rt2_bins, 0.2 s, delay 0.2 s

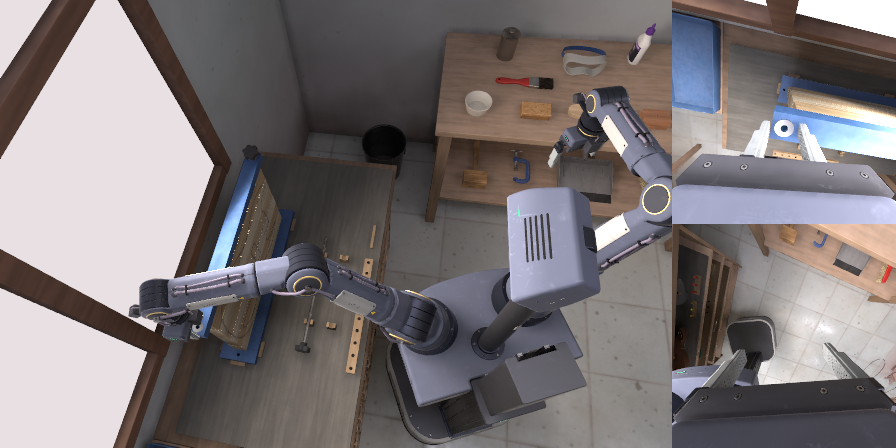R 355 -371 400, 0 0 -100, 0 -100 0, 110. L 180 726 409, 0 0 -100, 94 -33 0, 40. Base. Camera -218 361 1517, 46 -4 -89, -26 -96 -9

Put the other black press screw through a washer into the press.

0 128 128 128 128 128 128 0 125 115 133 128 132 152 102 128 128 128
